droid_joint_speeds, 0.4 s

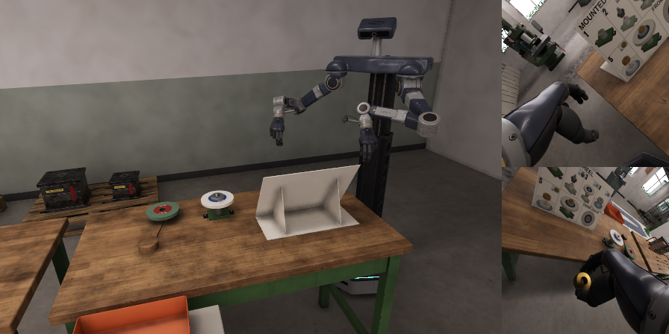R joints 78 56 -78 97 68 -69 -19, 485 -315 206, 0 0 -100, 87 49 0, 31, tips 15 23 124, 24 69 125, 7 70 125, -10 43 56, -22 42 51. L joints 36 64 -99 118 30 -113 115, 403 149 202, 0 0 -100, -76 -65 0, 66, tips 15 -6 124, 24 -87 125, 6 -87 125, -9 -40 66, -21 -39 59. Torso joints 745. Base. Camera 1879 782 782, -67 -64 -38, -68 73 -3

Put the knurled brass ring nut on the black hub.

[0.01, 0.00, 0.00, 0.01, 0.00, 0.00, 0.00, 0.84, 0.000, 0.000, 0.000, 0.000, 0.000, 0.000, 0.000, 0.000, 0.000, 0.000, 0.000, 0.000, 0.000, 0.000, 0.000, 0.00, 0.00, 0.00, 0.01, 0.00, -0.01, 0.01, 0.31, 0.000, 0.000, 0.000, 0.000, 0.000, 0.000, 0.000, 0.000, 0.000, 0.000, 0.000, 0.000, 0.000, 0.000, 0.000, 0.000, -0.060, -0.217, 0.170]
